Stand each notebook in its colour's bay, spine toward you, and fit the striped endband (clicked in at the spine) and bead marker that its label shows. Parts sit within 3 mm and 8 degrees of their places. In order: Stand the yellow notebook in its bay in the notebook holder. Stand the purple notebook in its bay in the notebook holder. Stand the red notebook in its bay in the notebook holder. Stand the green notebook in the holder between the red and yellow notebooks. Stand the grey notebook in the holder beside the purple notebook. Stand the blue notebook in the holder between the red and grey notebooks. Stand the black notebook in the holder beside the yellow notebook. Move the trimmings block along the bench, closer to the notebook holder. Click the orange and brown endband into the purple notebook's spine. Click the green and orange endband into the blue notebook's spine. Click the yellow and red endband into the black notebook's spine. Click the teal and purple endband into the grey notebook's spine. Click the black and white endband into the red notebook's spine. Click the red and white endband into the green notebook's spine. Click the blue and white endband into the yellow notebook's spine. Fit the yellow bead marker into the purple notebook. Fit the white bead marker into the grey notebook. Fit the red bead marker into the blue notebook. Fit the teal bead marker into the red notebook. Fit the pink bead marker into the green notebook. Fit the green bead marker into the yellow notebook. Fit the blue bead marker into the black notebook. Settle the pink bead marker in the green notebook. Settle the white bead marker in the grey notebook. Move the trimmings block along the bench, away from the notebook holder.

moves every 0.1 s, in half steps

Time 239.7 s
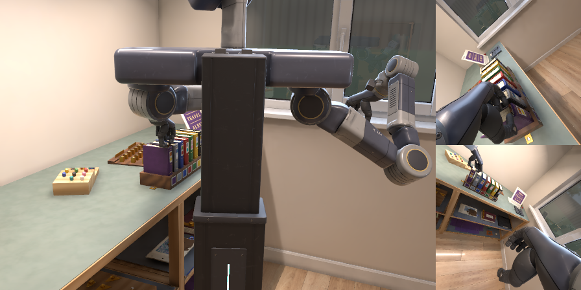C516 R618568578500599514440489579050t515514624i521579625m504579625r487580622l473582609e629578504 L458601617500600500464500407009t517470606i518436608m506457574r490459566l479461560e516545571

Lt500500499i500503498
Lt501493496i502509495m500500498r500500498l500500498
Lt502486493i503514491m500500497r500500497
Lt502483492i503516491m500500497l501500497
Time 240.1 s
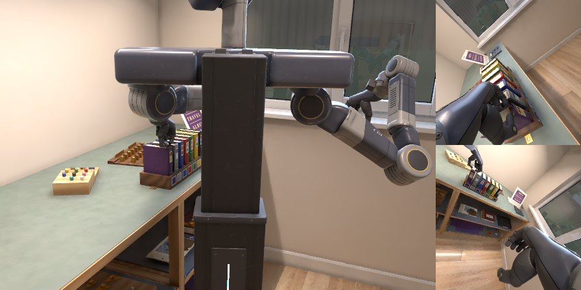C516 R618568578500599514440489579050t515514624i521579625m504579625r487580622l473582609e629578503 L458600617500600500464500407009t517471606i518437608m506456572r490459564l479461558e516545571

Lt502482491i503518490m500500497r500500497l501500497
Li504518491m500500497r500500497
Lm500500497l500500498
L499508499m500500497r500500497l500500498e504496499
